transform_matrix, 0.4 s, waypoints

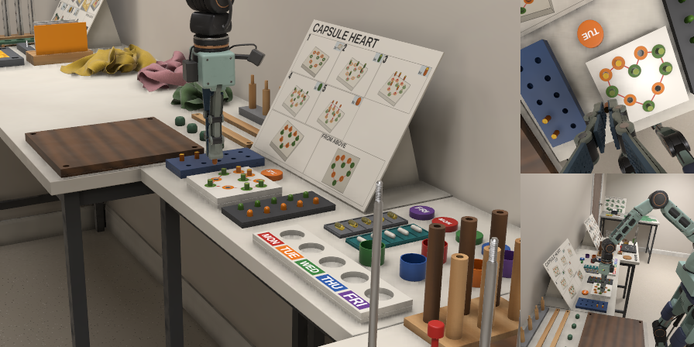R 554 4 72, 1 0 -100, -23 -97 0, 7. Base. Camera -197 -1340 535, 51 80 -32, 84 -54 0
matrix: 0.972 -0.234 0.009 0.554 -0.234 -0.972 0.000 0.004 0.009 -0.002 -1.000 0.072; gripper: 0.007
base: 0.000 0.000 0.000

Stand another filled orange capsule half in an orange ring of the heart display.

matrix: 0.995 -0.095 0.005 0.538 -0.095 -0.995 -0.006 -0.029 0.005 0.005 -1.000 0.069; gripper: 0.000
